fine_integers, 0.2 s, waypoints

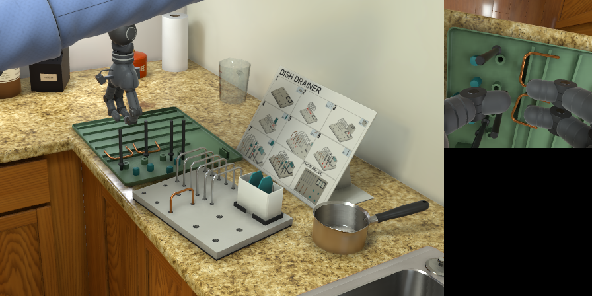R 691 -14 137, 0 0 -100, 28 96 0, 14, tips 0 -19 158, 15 17 160, -15 18 160. Base. Camera -488 -1189 839, 74 52 -43, 59 -81 4
69090,-1394,13677,-4462,-31053,18,1381,0,-1883,15808,1517,1742,15969,-1517,1753,15960,0,0,0

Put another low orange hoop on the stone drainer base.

69410,-612,9176,-4566,-31095,26,1375,0,-1904,15816,1517,1790,15931,-1517,1751,15922,5,6,2
